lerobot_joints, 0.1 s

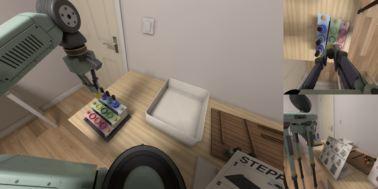R joints -96 110 61 109 59 109 90, 538 229 1063, -1 0 -100, -92 39 1, 15. Torso joints 617. Base. Camera 236 4 1347, 69 3 -73, 5 -100 0
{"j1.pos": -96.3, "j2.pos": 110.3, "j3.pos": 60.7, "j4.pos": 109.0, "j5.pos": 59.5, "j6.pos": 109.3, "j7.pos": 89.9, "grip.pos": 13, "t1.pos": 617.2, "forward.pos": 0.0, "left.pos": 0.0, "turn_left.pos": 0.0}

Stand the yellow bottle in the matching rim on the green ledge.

{"j1.pos": -97.8, "j2.pos": 109.5, "j3.pos": 67.0, "j4.pos": 108.6, "j5.pos": 63.7, "j6.pos": 104.4, "j7.pos": 95.1, "grip.pos": 0, "t1.pos": 618.0, "forward.pos": 0.2, "left.pos": 0.2, "turn_left.pos": 0.0}
